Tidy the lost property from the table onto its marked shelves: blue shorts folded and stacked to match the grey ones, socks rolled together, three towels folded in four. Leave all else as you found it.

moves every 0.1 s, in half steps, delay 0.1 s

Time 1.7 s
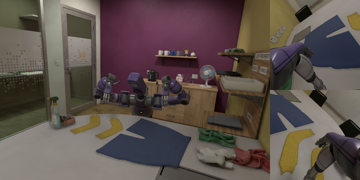C513 R446609605500600500485500401096t515488623i521606624m504606625r487607622e407609667 L567607598500600500515500599096t515512623i521394624m504394625r487393622e627607635

hold
R500498500 L500498500
R501490502e502498495 L501490502e496498495
R501480502e505494490 L501480502e493492492
R501474502e506486492 L501474502e493484492
R501466502e504476494 L501466502e494474496
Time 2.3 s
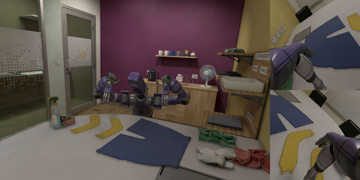C513 R446607605500600500485500401096t515488623i521606624m504606625r487607622e407609666 L567605598500600500515500599096t515512623i521394624m504394625r487393622e627606634

R501458502e506466498 L499458503e493466498
R500450500498500501500e509462497 L499450503e491460499
R500452500e509464495 L500452500498500501500e491462499
R500452500e509462497 L500452500e492460501
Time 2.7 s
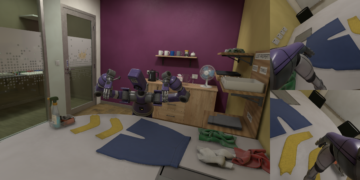C513 R446597606500600499485499401096t515488623i521606624m504606625r487607622e409602665 L567596599500600500515500599096t515512623i521394624m504394625r487393622e625599634

R500452500e507458502 L500454500e496458506
R501460502e506462504 L500460500e498462505
R500462500e506462504 L500462500e498462505
R500458500e506458504 L500456500e496458506
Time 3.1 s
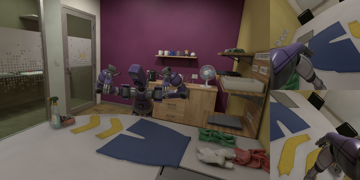C513 R446588606500600499485499401096t515488623i521606624m504606625r487607622e411593665 L567586599500600499515501599096t515512623i521394624m504394625r487393622e624590634

R500462500e504464505 L500462500e498462505
R500460500e505462502 L500460500e496460506
R500460500e506462504 L500462500e498462505
R500460500e506460504 L500460500e498460505
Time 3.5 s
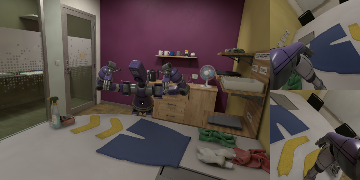C513 R446579606500600499485499401096t515488623i521606624m504606625r487607622e412585666 L567577599500600499515501599096t515512623i521394624m504394625r487393622e623582635

R500458500e506458504 L500456500e498458505
R500454500e507458502 L500454500e496456506
R499460498e507464502 L499462498e497462503
R499462498e506464500 L499462498e497462503
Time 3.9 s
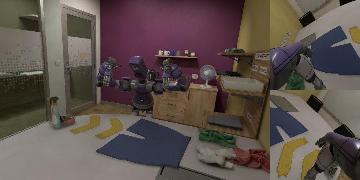C513 R446570606500600499485499401096t515488623i521606624m504606625r487607622e413576666 L567568599500600499515501599096t515512623i521394624m504394625r487393622e622573637

R500458500e507460502 L500456500e498458505
R500460500e505462502 L500460500e498460505
R500458500e506460500 L500458500e497460503
R499458498e506462500 L501458497e497460503
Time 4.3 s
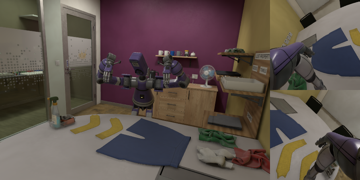C513 R446561606500600499485499401096t515488623i521606624m504606625r487607622e414568666 L567559599500600499515501599096t515512623i521394624m504394625r487393622e622564638

R499454498e508458499 L499454498e498454505
R500454500e508458499 L500454500e494456502
R500458500e506462500 L500458500e496460501
R500456500e508460497 L500458500e497458503
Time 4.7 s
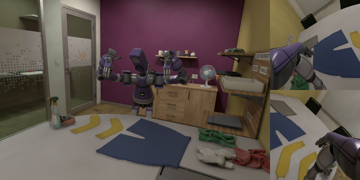C513 R446551605500600499485499401096t515488623i521606624m504606625r487607622e416559666 L567550599500600499515501599096t515512623i521394624m504394625r487393622e621555638

R502456499e508458497 L500456500e497454503
R502456499e508460497 L500456500e497456503
R499456498e508460497 L499454498e497456503
R497462499e506464500 L499460498e497458503
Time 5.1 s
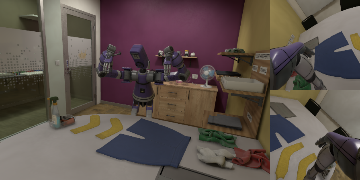C513 R446542605500600499485499401096t515488623i521606624m504606625r487607622e417550666 L567540599500600499515501599096t515512623i521394624m504394625r487393622e620546639

R499468498e504468501 L499468498e499462504
R500476500502500499500e504476499 L500476500e502470506
R502486499e504484499 L502484499500500500500
R499494498 L501494497502500499500
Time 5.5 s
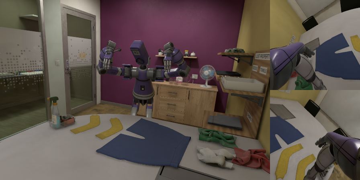C513 R446535605500600499485500401096t515488623i521606624m504606625r487607622e418544666 L567533598500600499515501599096t515512623i521394624m504394625r487393622e620538640

hold
hold
hold
L533506503495492498500e531496527
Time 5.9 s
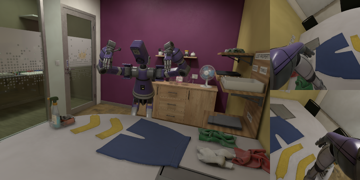C513 R446534605500600500485500401096t515488623i521606624m504606625r487607622e419543666 L567532598500600500515500599096t515512623i521394624m504394625r487393622e620538640

L565512505492486496500e555502548
L583514507490482497500e560510555
L582514505490482497500e553514553
L580514504490482495500e545520548
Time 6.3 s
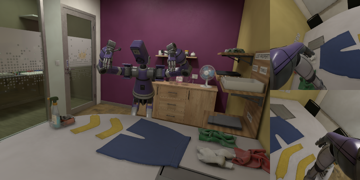C513 R446534605500600500485500401096t515488623i521606624m504606625r487607622e419543666 L578534598502600496507504600096t515512623i521394624m504394625r487393622e629538648

R500500500 L578514504492482494500e540520547
L578514504492482494500
L579514506490484495500
L580514506490484495500
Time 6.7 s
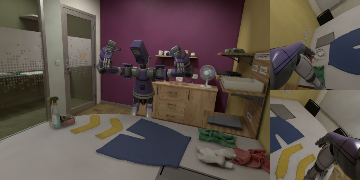C513 R446534605500600500485500401096t515488623i521606624m504606625r487607622e419543666 L595538599507599489494511599096t515512623i521394624m504394625r487393622e638542658

L578514504492482494500
L578514504492482494500
L580514504490482495500
L578514504490482497500
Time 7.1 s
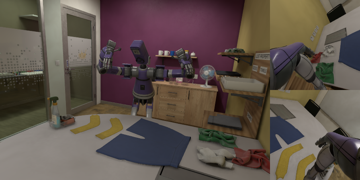C513 R446534605500600500485500401096t515488623i521606624m504606625r487607622e419543666 L613541599512598483482519597096t515512623i521394624m504394625r487393622e645547670

L575516509492482496500
L571516526494482496500
L563514546498482494500
L557512558500482494500
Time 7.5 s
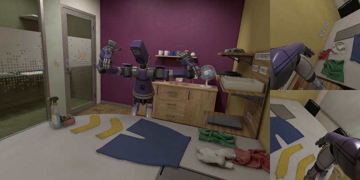C513 R446534605500600500485500401096t515488623i521606624m504606625r487607622e419543666 L629544602517596480470525592096t515512623i521394624m504394625r487393622e649549683

L555512559501482496500
L557512558501482496500e506512566
L558514556501482496500
L559514558501482497500
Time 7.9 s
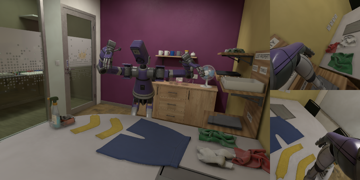C513 R446534605500600500485500401096t515488623i521606624m504606625r487607622e419543666 L642547614523596482459526587096t515512623i521394624m504394625r487393622e651550698

L557514558501482497500
L557512558501482496500
L556512557501482496500
L556514557501482496500e488514551
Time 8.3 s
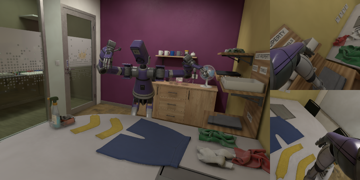C513 R446534605500600500485500401096t515488623i521606624m504606625r487607622e419543666 L655550627528595486448528581096t515512623i521394624m504394625r487393622e651553712

L559514558501480496500
L558512556501482496500
L555512553501482496500
L533508533
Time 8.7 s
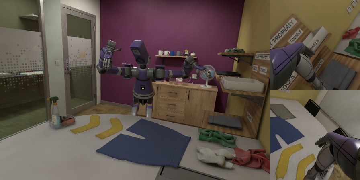C513 R446534605500600500485500401096t515488623i521606624m504606625r487607622e419543666 L668553639533594490438529573096t515512623i521394624m504394625r487393622e648555724

L511504513
L501500502
hold
hold
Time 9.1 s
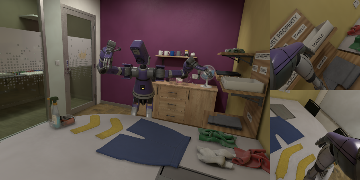C513 R446534605500600500485500401096t515488623i521606624m504606625r487607622e419543666 L672554644534594492435530570096t515512623i521394624m504394625r487393622e646556728

hold
R504512492t500502501i500499500m500499500r500498500e498502505 L475500473501506502500t500497501i500501501m500501500r500502500
R509522484t500508502i500496501m500497500r500496500e492500507 L449502446501514504500t500492502i500504501m500502500r500503500
R511528477t500501500i500497501m500499500e493496509 L436504433502518506500t500497501i500502501e518494443
R512530479t500509502i500491502m500495500r500496500e493494511 L436504433502518506500t500491502i500506502m500505500r500503500
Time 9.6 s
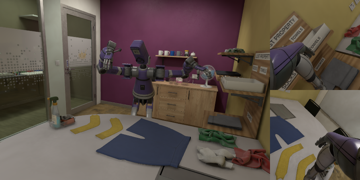C513 R447536603500600500485500401096t515491624i521604625m504605625r488604622e418543666 L667554638532594490438529573096t515509624i521396625m504395625r488395622e648555724

R510528481t500501500i500497500m500498500r500498500e494496508 L439502437502518506500t500502499i500501500m500503500
R510526481t500504501i500499500m500499500r500496500e494498508 L439502437502518506500t500501500i500502500r500502500
R510528480t500511501i500497500m500498500 L438504437500518506500t499500500m500501500
R510528480t500502500i500497500m500495500r500496500 L437504435499518504500t500499500i500501500m500503500r500503500
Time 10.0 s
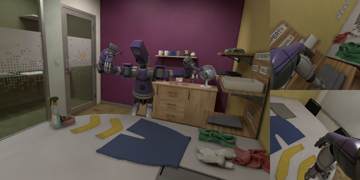C513 R449542599500600500485500401090t515495625i521599626m504602625r488601622e417542668 L653555624527596488448525581092t515506625i521400626m504398625r488398622e651553710

R510528481 L439502437501518504500t500496501i500502501m500501500
R512528481t500498499m500499500r500496500 L439502435502520506500t500500499i500502500m500502500
R512528479t500514501i500493501m500496500 L439502435500520506500t500498500i500502500r500502500
R510528480t500502500i500497500m500495500r500496500 L439502435500518506500t500489502i500506501m500504501r500503500
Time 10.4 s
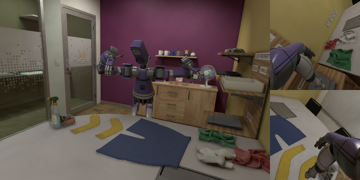C513 R451548595500600500485500401083t515499625i521595626m504598625r488596622e418545666 L639555610522597486459522588088t515504625i521402626m504400625r488401622e651551696

R510526481t500500499 L439502437500518506500t500499500i500502500m500503500
R510528481t500500499i500500499m500499500r500497500 L438506437501518504500t500494500i500503500r500504500
R512530479t501517499i500491500m500495500 L436514444503518503500t500506499i500497499r500502500
R512528479t500501500i500497500r500496500 L433522454506518504500t500500499i500502499m500505500r500505500
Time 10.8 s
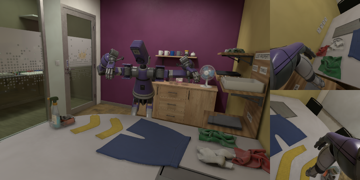C513 R454554590500600500485500401074t515504625i521592626m504593625r488592622e419548664 L625556597516597484470520593079t515499626i521406626m504404625r488404621e649550681

R510526481t500499500m500499500 L432526456506518506500
R510526481i500500499m500498500 L432526456506518506500t500496499i500504500m500505500r500505500
R510528480t500500499i500500499m500499500r500497500 L432526456506516504500i500505500m500504500e479498446
R510528480t500510499i500495500m500496500r500496500 L432526456506516504500t500496500i500505500m500505500r500505500
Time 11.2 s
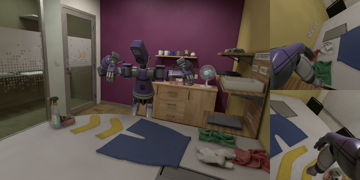C513 R456560586500600500485500401066t515508625i521588626m504590625r488589622e421550662 L610561587510599488482514597075t515499625i521408625m504409625r488409621e645550669

R512528481t500502500i500497500m500496500 L431524454506518504500t500495500i500504500m500505500
R510528481t500505500i500494500r500496500 L433526456506518504500t500495500i500505500m500505500r500505500
R512528479t501513499i500489500m500494500 L431526454506518504500t500496500i500505500m500504500
R510528480t500502500i500497500m500496500r500496500 L432526456508518504500t500496500i500505500m500505500r500505500
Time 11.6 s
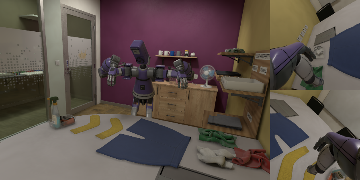C513 R458566582500600500485500401057t515512624i521583625m504585625r488584622e423553660 L595567578506599492495509599064t515493624i521414625m504415625r488414621e638551657

R510526481t500499500i500499500m500499500 L432526456506518506500t500496500i500504500
R510528481t499496500i500501500m500498500 L432526456506518506500t500496500i500505500m500505500r500505500e457502451
R512528481t500501500i500498500m500499500r500497500 L432526456506516504500t500496500e453500451
R510526481t500507500i500496500m500498500e508504493 L436524457506516504500t500496500e455502457
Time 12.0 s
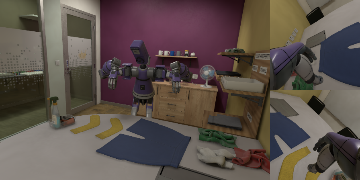C513 R461572577500600500485500401049t515516624i521579625m504582625r488581622e425555658 L580573568502600497508503600054t515489624i521420625m504420625r488419621e629552646

R507516489t500499500i500500501 L459516474503510503500t500494500i500504500m500502500
Ri500501500m500497500 Lt501488498i500508499m500504499
Lt500499500i500501500m500501500
Li500497500m500499500
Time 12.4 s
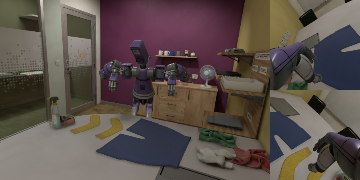C513 R462576575500600500485500401046t515517624i521577626m504580625r488578622e426556657 L571576563500600500515500599042t515481624i521425625m504423625r488421621e623552640

hold
hold
R499504498e503510497 L500504500e497512497
R499516498e507534491 L500516500e494536494
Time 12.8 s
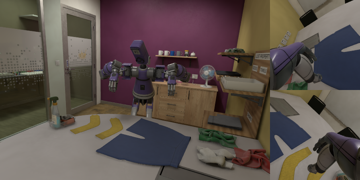C513 R462576575500600500485500401047t515516624i521578625m504578625r488578622e426556657 L571576563500600500515500599046t515483624i521423625m504423625r488421621e623553640

R500534500503500501500e511560488 L499534498e492560488
R500548500e511574488 L499546498502500499500e489576487
R500554500e511580490 L500554500e490580489
R500548500e508570493 L500550500e494570494
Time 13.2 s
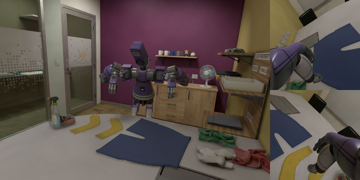C513 R462583575500600501485501401047t515516624i521578625m504578625r488578622e428567655 L571583563500600500515500599046t515484624i521422625m504423625r488421621e621564638

R500544500e506560494 L500542500e494558494
R502540499e506556494 L500540500e494554494
R500536500e506552492 L500536500e495552493
R500536500e506552492 L500538500e495554493
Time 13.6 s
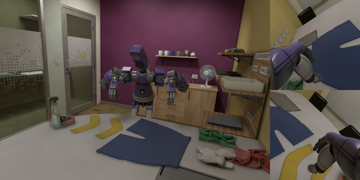C513 R462593575500600501485501401047t515516624i521578625m504578625r488578622e429581653 L571593563500600500515500599046t515484624i521422625m504423625r488421621e620578637

R500542500500500500500e506558492 L500540500e493558492
R500544500e507560491 L499542498e491562493
R500540500e509560490 L500540500e491562493
R500532500e511556488 L500534500e490558491
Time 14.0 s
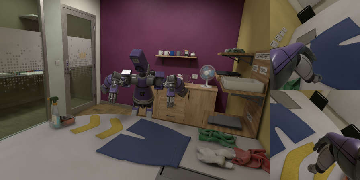C513 R462601575500600501485500401047t515516624i521578625m504578625r488578622e431593652 L571601563500600500515500599046t515484624i521422625m504423625r488421621e619590635

R500520500498500501500e512548487 L501522502e488550489
Re512528492 L498506501498500501500e488530491
hold
hold
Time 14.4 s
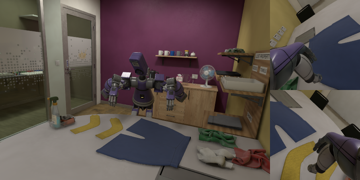C513 R462606575500600500485500401047t515516624i521578625m504578625r488578622e433603649 L571606563499600500515500599046t515484624i521422625m504423625r488421621e616600633

hold
hold
hold
B502502498
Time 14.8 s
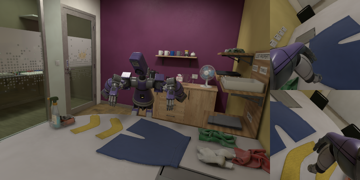C513 R462606575500600500485500401047t515516624i521578625m504578625r488578622e433603649 L571606563500600500515501599046t515484624i521422625m504423625r488421621e616600633

B506506496
L502502499 B511511493
B515516490
B519520487
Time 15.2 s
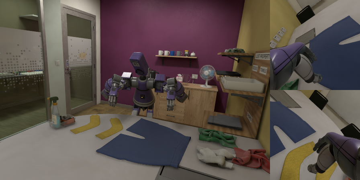C513 R462606572500600500483499401047t515516624i521578625m504578625r488578622e434603648 L571606559500600499516501599046t515484624i521422625m504423625r488421621e617600630

B522522485
B526525483
B529529481
B531531479
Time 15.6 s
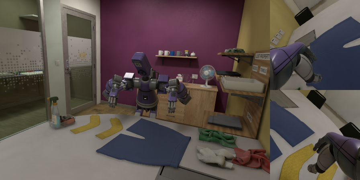C513 R463606564500600500479500402047t515516624i521578625m504578625r488578622e439603641 L572606545500600499521501598046t515484624i521422625m504423625r488421621e621600615

B534533477
B535535476
B537537475
B538537475
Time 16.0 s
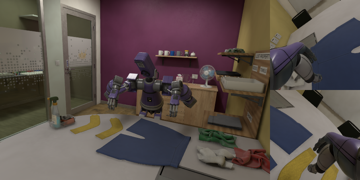C513 R464606552500600500472500404047t515516624i521578625m504578625r488578622e445603631 L571606526500600500528500596046t515484624i521422625m504423625r488421621e624600593

B539538474
B538537475
B537536475
B536536475
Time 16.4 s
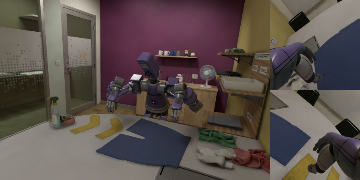C513 R464606538500600500465500406047t515516624i521578625m504578625r488578622e451603619 L569606504500600500535500594046t515484624i521422625m504423625r488421621e627600567

B534534477
B533533478
B530530480
B527527481
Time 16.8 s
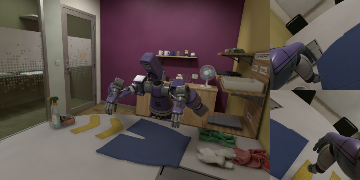C513 R463606526500600500458500409047t515516624i521578625m504578625r488578622e456603607 L565606485500600500541500591046t515484624i521422625m504423625r488421621e628600543

B523523484
B520520487
B516517489
B512513492
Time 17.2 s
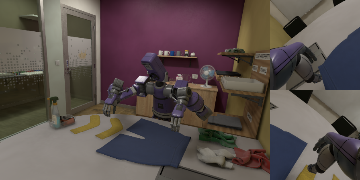C513 R462606518500600500454500411047t515516624i521578625m504578625r488578622e459603599 L562606472500600500546500589046t515484624i521422625m504423625r488421621e627600526

B508508494
hold
hold
hold
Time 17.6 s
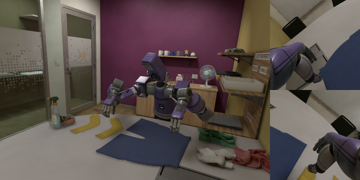C513 R462606516500600500453500412047t515516624i521578625m504578625r488578622e460603596 L561606468499600500547500588046t515484624i521422625m504423625r488421621e627600520

hold
hold
hold
hold
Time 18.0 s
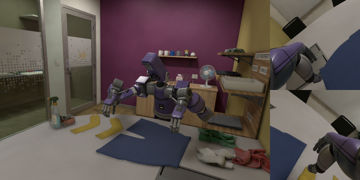C513 R462606516500600500453500412047t515516624i521578625m504578625r488578622e459603596 L561606469499600500547500588046t515484624i521422625m504423625r488421621e627600520

R497526473 L499526490
R493550445t500501500 L496550478r500501500
R492562431 L497562473500502500500
R492560431500502500500 L497560473
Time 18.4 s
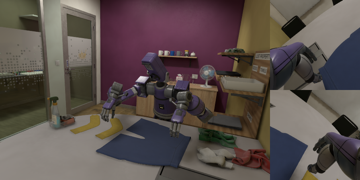C513 R461613509500600500453500412047t515516624i521578625m504578625r488578622e462604594 L561613466500600500547500588046t515484624i521422625m504422625r488422622e627603521

R493562432 L498562475
R492560435r500499500 L496560476t500499500
R491562433i500499500m500499500 L495560474500502500500i500501500m500501500
R493560432 L495560474
